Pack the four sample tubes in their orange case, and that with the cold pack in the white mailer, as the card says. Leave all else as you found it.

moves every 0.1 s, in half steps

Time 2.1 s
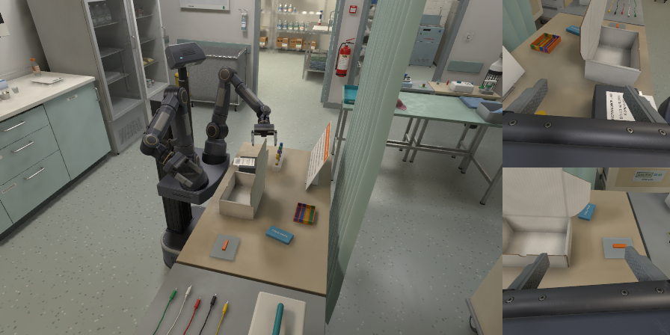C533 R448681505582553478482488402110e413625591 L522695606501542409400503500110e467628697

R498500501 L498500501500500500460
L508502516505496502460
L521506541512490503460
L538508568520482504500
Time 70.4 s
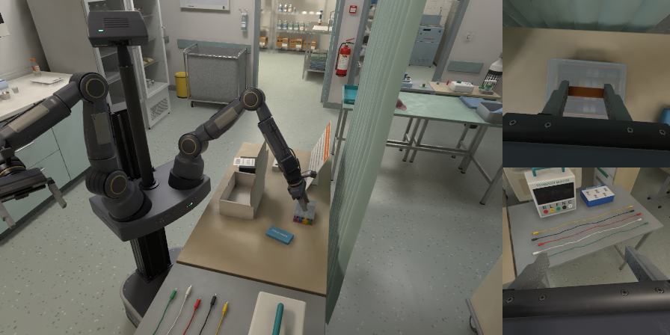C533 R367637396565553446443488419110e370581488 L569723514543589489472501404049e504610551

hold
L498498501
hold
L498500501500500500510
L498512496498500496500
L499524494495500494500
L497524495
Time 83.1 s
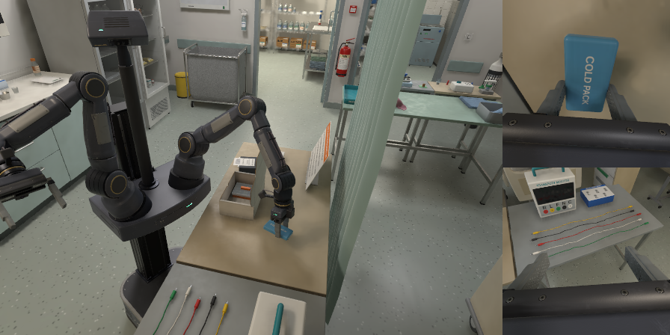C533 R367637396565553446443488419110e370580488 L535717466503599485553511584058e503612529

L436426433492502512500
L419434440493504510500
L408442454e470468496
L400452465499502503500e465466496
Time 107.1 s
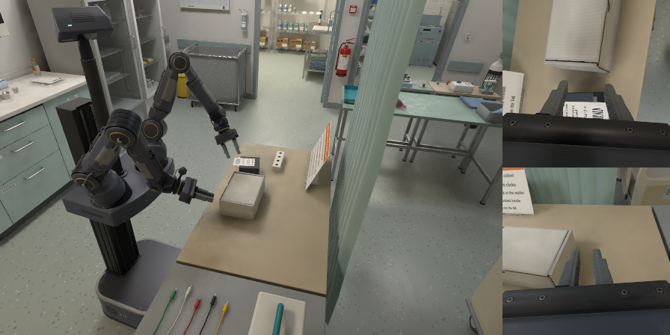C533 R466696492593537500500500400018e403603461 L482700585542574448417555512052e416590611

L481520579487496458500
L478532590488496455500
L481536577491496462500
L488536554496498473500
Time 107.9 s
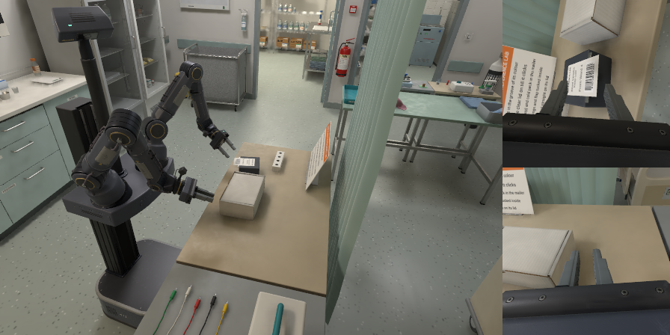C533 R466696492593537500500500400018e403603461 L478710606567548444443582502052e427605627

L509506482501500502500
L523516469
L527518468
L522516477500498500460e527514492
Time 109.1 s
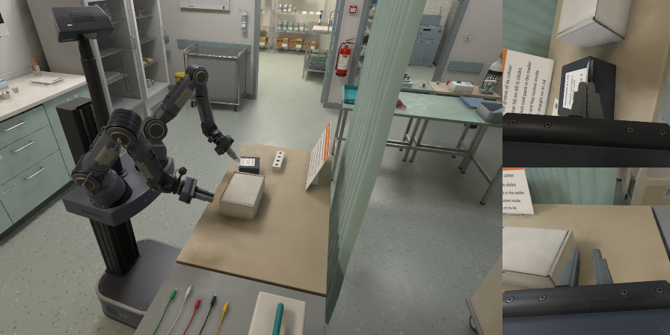C533 R466696492593537500500500400018e404603462 L485714599567549444443582502000e433609625

hold
L494472501
L493444503
L489428505
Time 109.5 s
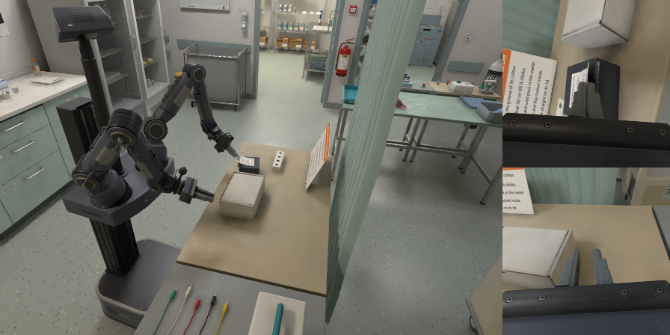C533 R466696492593537500500500400018e404603462 L485709600567549444442582502000e429604623

L491424500
L497434488500502500500
L504446470499504498500
L511454433499510494500
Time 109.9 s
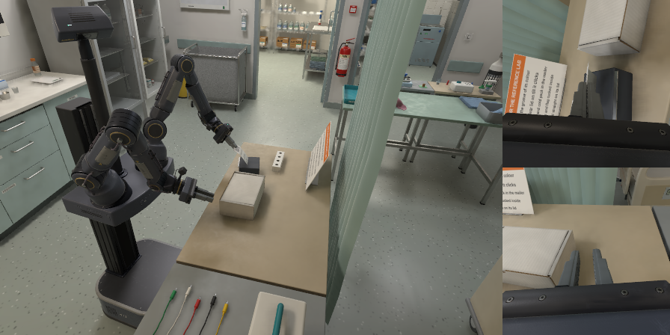C533 R466696492593537500500500400018e404603462 L484695597566549443443582503000e418594618

L519460399499514489500
L522472380499516487500
L521482374498518486500
L520494372499516487500
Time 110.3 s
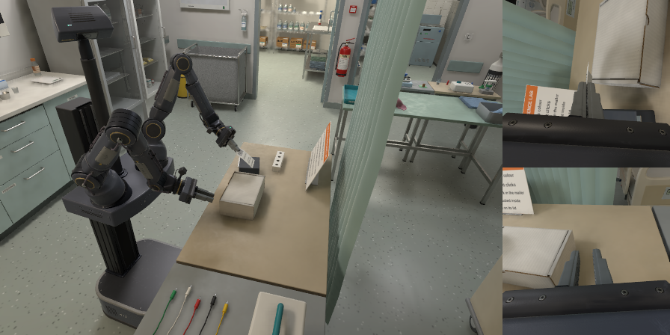C533 R466696492593537500500500400018e404603462 L489689573563542435451587509000e419593614

L520504372498512490500
L521514374497508495500
L520522385498504496500
L514528407
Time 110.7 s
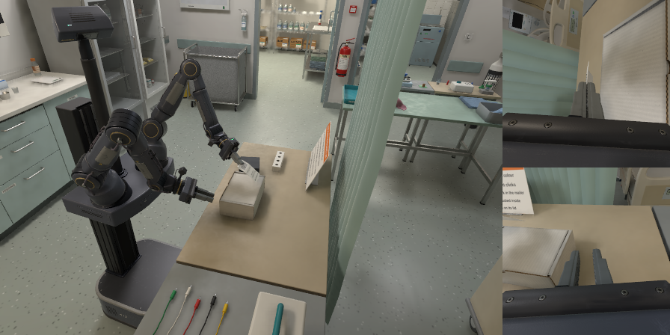C533 R466696492593537500500500400018e404603462 L494692546561539430455589511000e432598607

L510528440
L504518472
hold
L498500501
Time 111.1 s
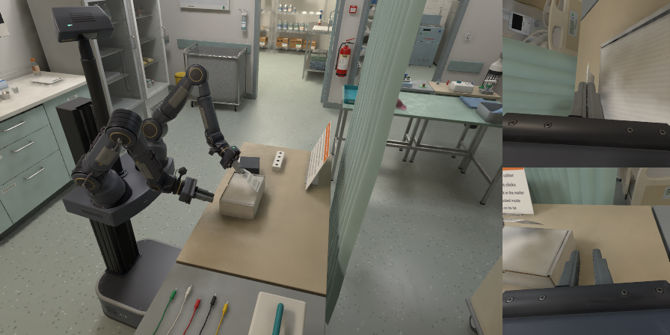C533 R466696492593537500500500400018e403603462 L496696537561538430456589510000e439602602

hold
L498500501
L495508503502502499500
L489516505501502497500
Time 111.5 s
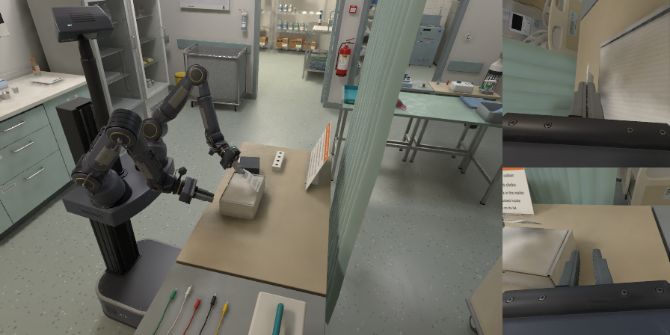C533 R466696492593537500500500400018e403603462 L495697537561539430456589511000e439602602

L479524507
L470530507
L470532507
L472530506
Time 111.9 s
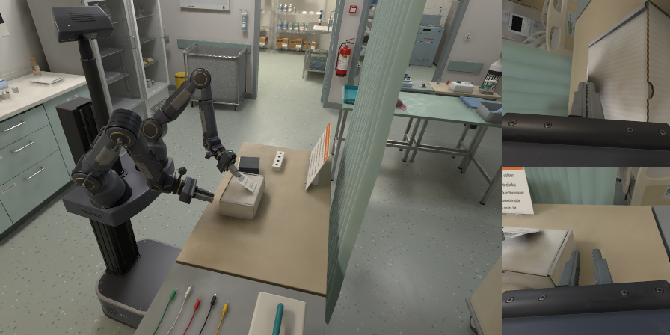C533 R466696492593537500500500400018e403603462 L490703539561538430457590511000e444606602

L476530505
L478530504
L484526503
L490522502
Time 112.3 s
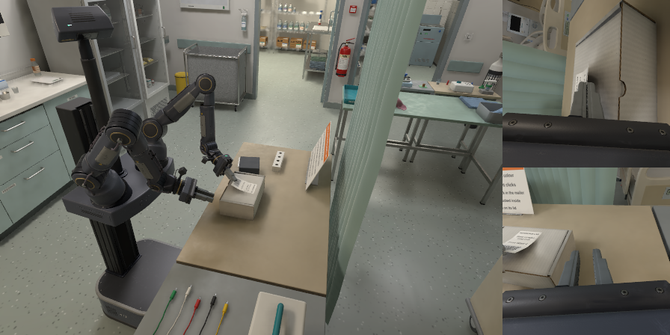C533 R466696492593537500500500400018e403603462 L486710540561538430457590511000e449612601

L494516501
L498512501500500500510
L500502500
L502494499
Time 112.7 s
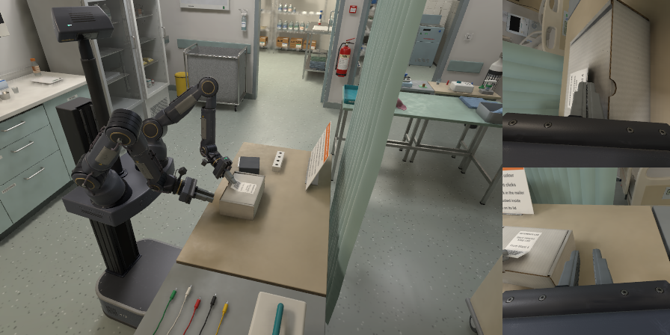C533 R466696492593537500500500400018e403603462 L486713540561538430457590511000e451614601

hold
L499496498
hold
hold
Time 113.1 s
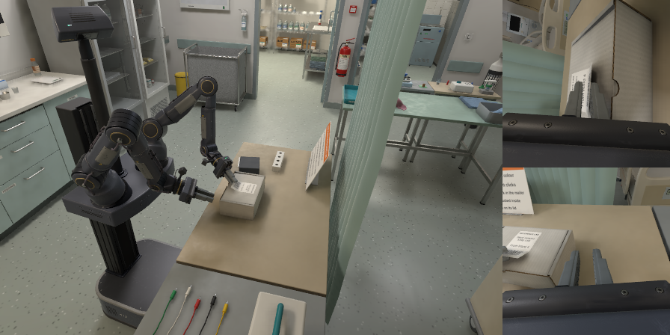C533 R466696492593537500500500400018e404603462 L486712540561538430457590511010e450614601

hold
hold
L497498499502500514500
L499498498507500530500
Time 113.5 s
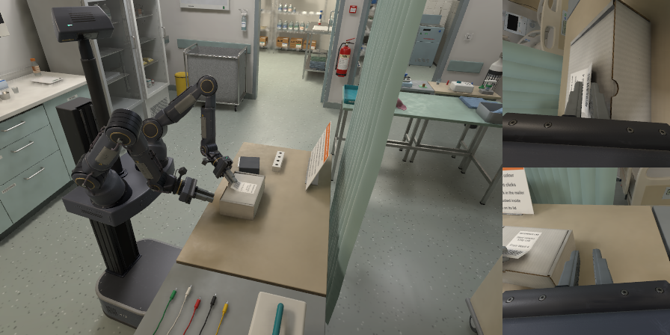C533 R466696492593537500500500400018e403603462 L486712540559541430453587512010e449612601

L499498498509500533500
L499498498508500532500
L500498500505500526500
L496498502505500520500
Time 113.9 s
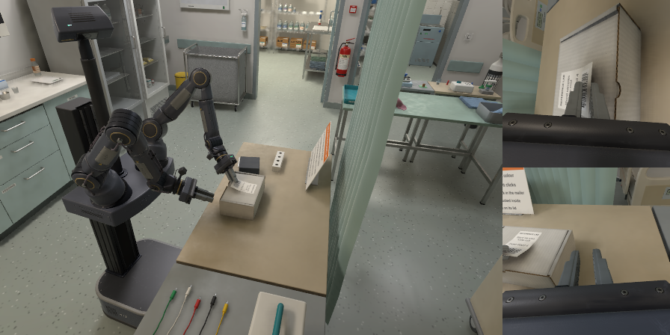C533 R466696492593537500500500400018e404603462 L486712540547557433434573516010e442605602

L486496504
L475492507
L460488510
L458486509e478484510
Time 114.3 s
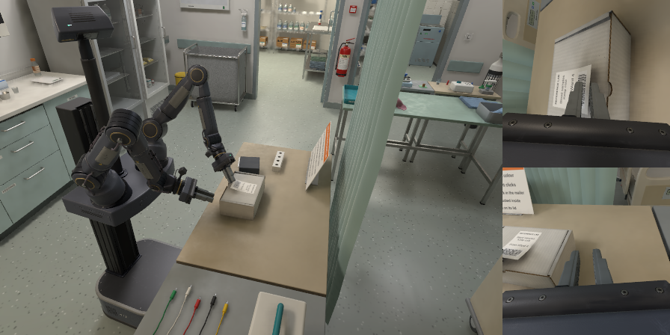C533 R466696492593537500500500400018e404603462 L481710541545560434431570517010e439602603

L472490506e486490509
Le496498502
L497500499
hold
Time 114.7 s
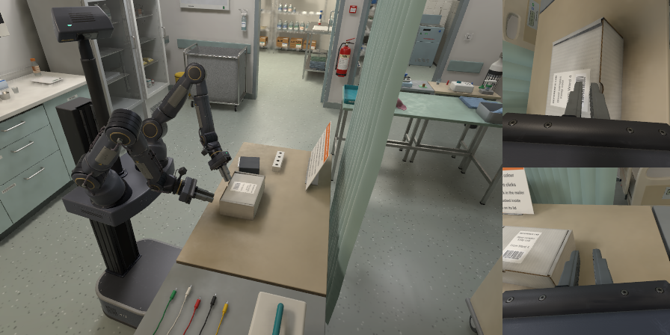C533 R466696492593537500500500400018e403603462 L478709542545560434431570517010e437601604

L499498498502500499500
L513498494508508490500
L528500489515518480500
L537502485518524476500
